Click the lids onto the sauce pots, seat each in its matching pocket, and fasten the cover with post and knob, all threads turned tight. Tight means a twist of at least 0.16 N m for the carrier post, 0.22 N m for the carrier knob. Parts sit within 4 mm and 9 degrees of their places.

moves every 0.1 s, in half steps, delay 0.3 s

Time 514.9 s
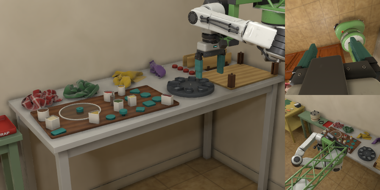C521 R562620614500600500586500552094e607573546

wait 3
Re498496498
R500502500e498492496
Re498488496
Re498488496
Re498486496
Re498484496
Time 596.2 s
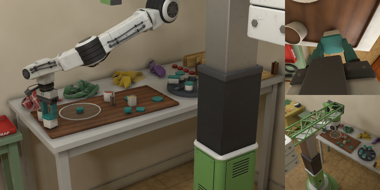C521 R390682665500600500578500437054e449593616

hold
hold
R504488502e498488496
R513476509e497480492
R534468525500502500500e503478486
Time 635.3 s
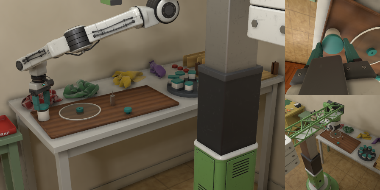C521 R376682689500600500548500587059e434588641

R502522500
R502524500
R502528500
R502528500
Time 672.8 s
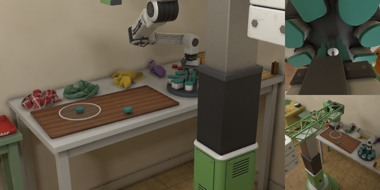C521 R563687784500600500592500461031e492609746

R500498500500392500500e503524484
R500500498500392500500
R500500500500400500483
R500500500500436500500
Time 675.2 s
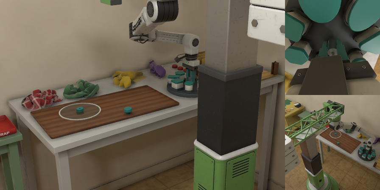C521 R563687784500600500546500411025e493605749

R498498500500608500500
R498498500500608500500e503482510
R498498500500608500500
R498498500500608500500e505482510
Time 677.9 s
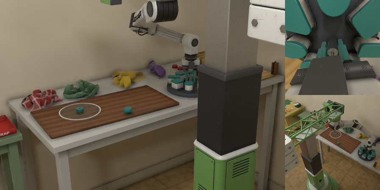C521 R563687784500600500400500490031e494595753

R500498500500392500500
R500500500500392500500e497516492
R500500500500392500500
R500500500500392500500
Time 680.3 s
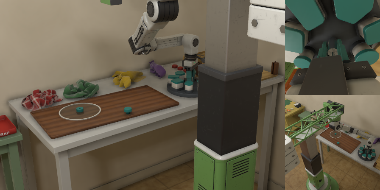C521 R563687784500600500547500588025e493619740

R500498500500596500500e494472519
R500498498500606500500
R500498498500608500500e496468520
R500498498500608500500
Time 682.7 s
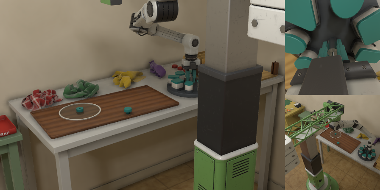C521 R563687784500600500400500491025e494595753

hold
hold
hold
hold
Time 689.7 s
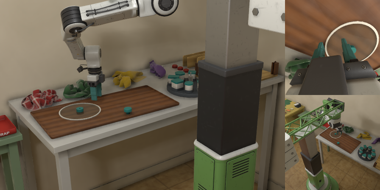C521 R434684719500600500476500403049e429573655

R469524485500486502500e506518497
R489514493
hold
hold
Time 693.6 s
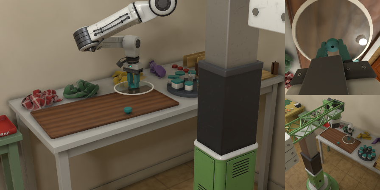C521 R486677745500600500581500442033e437598682

R601480551502462500500e562536583
R601482549502462500500e567534580
R599482549500462500500e573530578
R601482549500462498500e579524575
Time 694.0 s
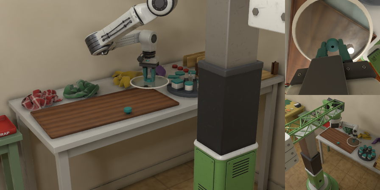C521 R507673756500600499595500467033e448607700

R601482549502462498500e581516573
R601482551502462500500e585512571
R599484551502460500500e588506568
R601488549500462500500e590500564
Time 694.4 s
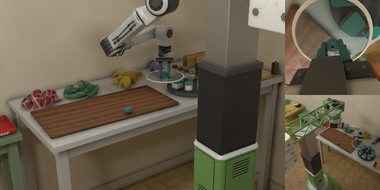C521 R529670767500600499600500495033e463614716

R592494546502464500500e585496555
R582500541502468500500e576494545
R557508529502478498500
R532512519502488498500
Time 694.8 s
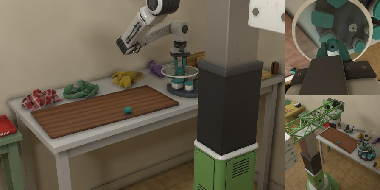C521 R550667777500600499597500523033e482615731

R511508509
hold
R500498500500500500500
hold
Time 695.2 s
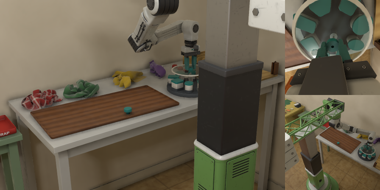C521 R563668783500600500592500540033e494615737

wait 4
R500498502
hold
R500496500
hold
hold
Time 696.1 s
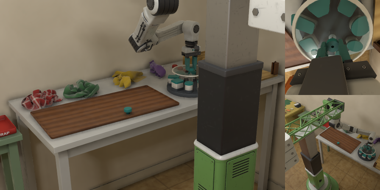C521 R563669784500600500592500540033e494615738

R500506500
R500514500
R500520498
R500522498
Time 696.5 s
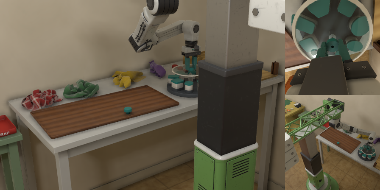C521 R563669784500600500592500540033e494615738

R500524498
R500524500
R500520500
R500516500
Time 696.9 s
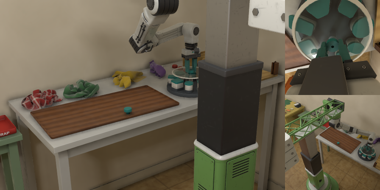C521 R563673784500600500592500540033e495616737

hold
R500502500
hold
hold
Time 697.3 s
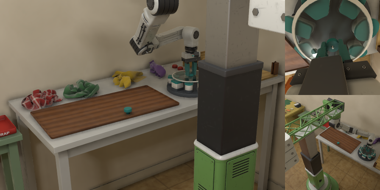C521 R563677784500600500592500540033e496618735

R500502500500500500511
hold
hold
hold
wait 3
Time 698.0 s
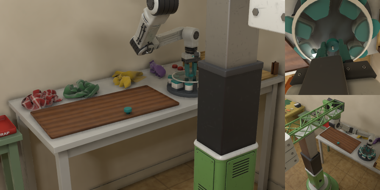C521 R563678784500600500592500540039e496618735

hold
R500486498
R500470498
R493448493500498500500e485482509
R482438484500496502500
R461458463500492502500
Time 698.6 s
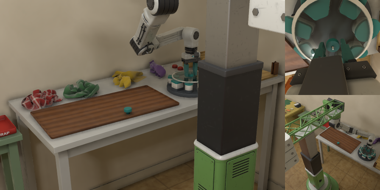C521 R563677784500600500592500540044e496618735

R440486441500486500508
R427506428500484500500e431536426
R423514425500484500500e423520427
R419518421498482500500e417506425
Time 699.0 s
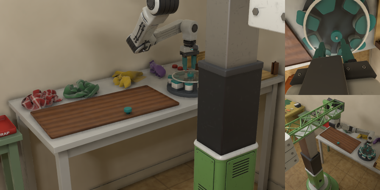C521 R561667781500600500591500542044e490616735

R416518419498482500500e422508417
R416518419498482500500e429512404
R418518419498482500500e437508397
R419516421498482500500e438498395
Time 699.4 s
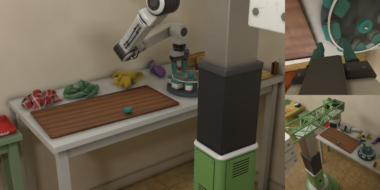C521 R543669765500600501584499554052e474621719

R419518421498482502500
R416518419498482502500
R416518419498484500500
R417518421498484500500
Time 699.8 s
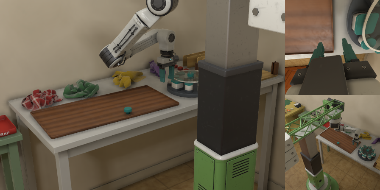C521 R526672748501600501577499564052e460622697

R419518421500482500500
R419518421500482500500e475460374
R419518421498482500500e485456377
R419520421498482500500e490448384
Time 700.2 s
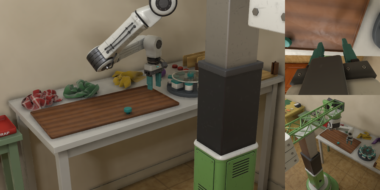C521 R509676731500600500568500573052e449617673

R421522423500484500500
R427526428500484500500
R436528437498486500500
R456528458498490500500
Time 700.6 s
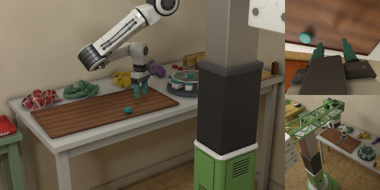C521 R491680714500600500558500582052e445608647

R476524476
R489514491
hold
hold
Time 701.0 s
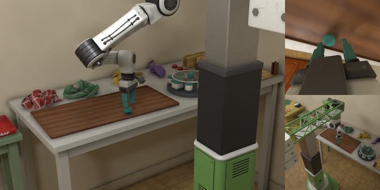C521 R478686702500600500549500587052e446599630

hold
R502510500
R502522500
R502526500
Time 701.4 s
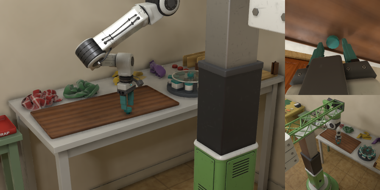C521 R477688700500600500549500587052e447599629

R500522500500500500475
R500514500
R500506500
hold
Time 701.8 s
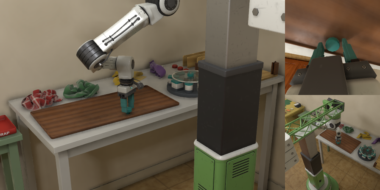C521 R477692700500600500549500587052e448601630

R500500500
hold
hold
hold
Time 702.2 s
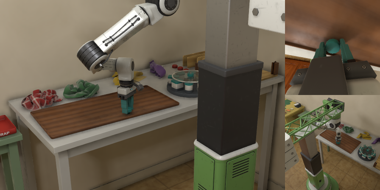C521 R477694700500600500549500587039e448602630

hold
R504488504
R513476511502496500500
R533466531500492500500
R553462553500488500500
R570462568500484502500
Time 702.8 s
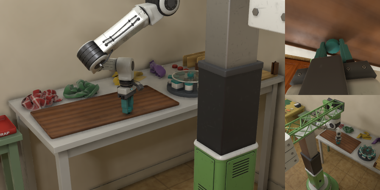C521 R477693701500600500549500587038e448602630

R577466573500480502500
R579470577500480500500
R581472579500480500500
R581474579500480500500
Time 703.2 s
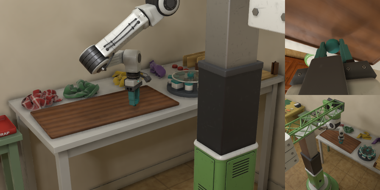C521 R487686710500600500542500591038e449610638

R582476581500480500500e555564603
R582476581502480500500e540540615
R581476579502480502500e526516628
R581476577500482500500e520498635
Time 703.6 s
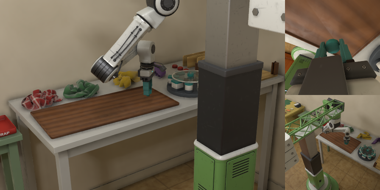C521 R502680725500600500529500596038e458626658

R581476579500482500500e520484637
R584474581502480500500e523470639
R584474581502480500500e528462634
R584474581502480498500e547470618
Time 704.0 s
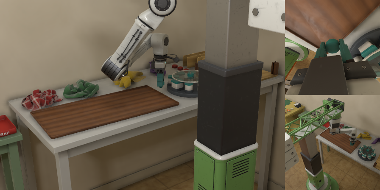C521 R521675744500600499513501599038e466631684

R582476581502480498500e563480599
R582478581502482500500e572482588
R580480581504482500500e574478582
R575486578504482500500e571474572
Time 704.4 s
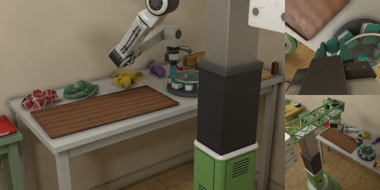C521 R539669760500600499498501600038e473625712

R569494570502484500500e566474560
R549504552502488500500e548480540
R527510532502492500500
R508506517
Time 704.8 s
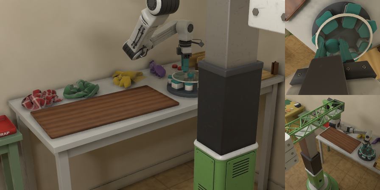C521 R556666776500600499484501599038e489621730

hold
R500500502
hold
hold
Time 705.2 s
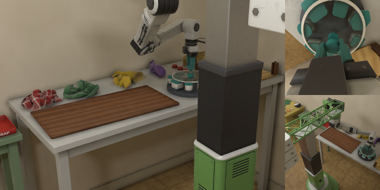C521 R563667784500600499478501598038e497618736

R498506500
R500514500
R500518500
R500516500
hold
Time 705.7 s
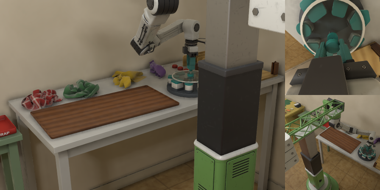C521 R563667784500600500478500598038e497618735

hold
R500502500500546500500
R500502500502590500500e484474518
R500502500500610500500
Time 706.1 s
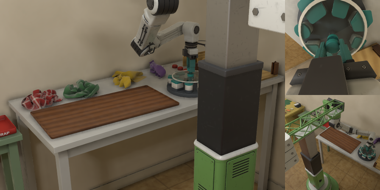C521 R563670784500600500478500598038e497619735

R500502502500612500500
R500502500500614500500e486468521
R500502500500612500500
R500502500500612500500e488466521
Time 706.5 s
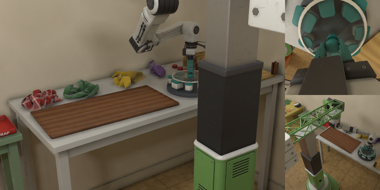C521 R563670784500600500529500596038e495615737

R500502500500612500500
R500502500500612500500
R500502500500612500500e494468519
R500502500500612500500
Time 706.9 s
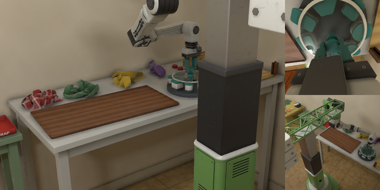C521 R563670784500600500589500545038e492608742

R500502500500612500500
R498502500500612500500e495472514
R498502500500612500500
R498502500500612500500
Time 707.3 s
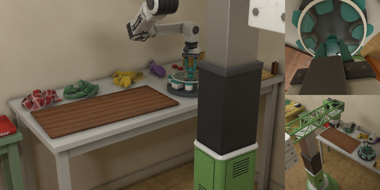C521 R563670784500600500594500466038e491602746

R498502500500612500500e499470514
R498502500500612500500
R498502500500612500500
R498502500500612502500
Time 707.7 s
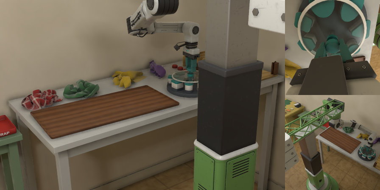C521 R563670784500600500540500408038e490596748

R498502500500612502500e505476512
R498502500500612500500
R498502502500612500500
R498502502500612502500e505478510
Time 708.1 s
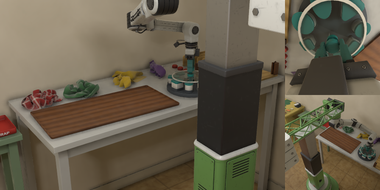C521 R563670784500600500461500408038e490591751

R498502502502612500500
R498502502502612500500
R498502502502606502500e505482508
R498502502502568500500
